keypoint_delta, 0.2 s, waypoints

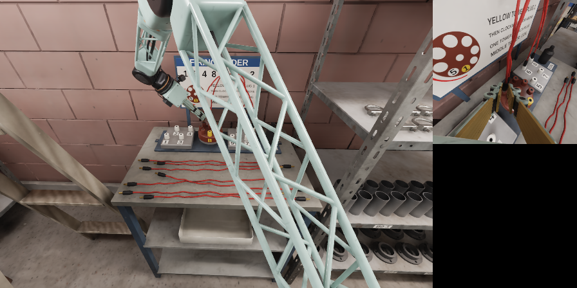R -83 454 860, 54 76 36, 55 0 -84, 15. Base. Head -12 37. Camera 612, 0 60 80, 100 0 0

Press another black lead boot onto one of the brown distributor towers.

R497510500516494488500494512 B500500500 E500500
